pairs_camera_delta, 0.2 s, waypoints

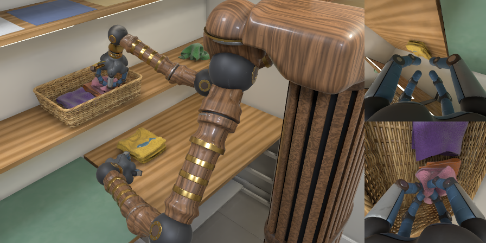R -333 -173 1638, -26 63 73, 1 -76 65, 12, tips 0 -14 176, 21 -3 177, 9 17 176, -12 3 176. L -237 203 1496, 7 8 99, -19 98 -6, 37, tips 0 29 179, 29 0 179, 0 -28 179, -29 0 179. Base. Camera 1196, -3 -83 -55

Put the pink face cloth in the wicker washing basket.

R: position x=-2 y=-7 z=-3 rotation rx=+2.0 ry=-0.7 rz=+1.9 grip=-11 thumb thumb_x=+0 thumb_y=+24 thumb_z=-17 index index_x=-40 index_y=+3 index_z=-28 middle middle_x=-9 middle_y=-39 middle_z=-30 ring ring_x=+36 ring_y=-3 ring_z=-30 | L: position x=+0 y=+0 z=+0 rotation rx=-0.2 ry=+0.1 rz=-0.2 grip=-1 thumb thumb_x=+0 thumb_y=+0 thumb_z=+0 index index_x=+1 index_y=+0 index_z=+0 middle middle_x=+0 middle_y=+0 middle_z=+0 ring ring_x=+0 ring_y=+0 ring_z=+0 | base forward=+0 left=+0 turn_left=+0.0
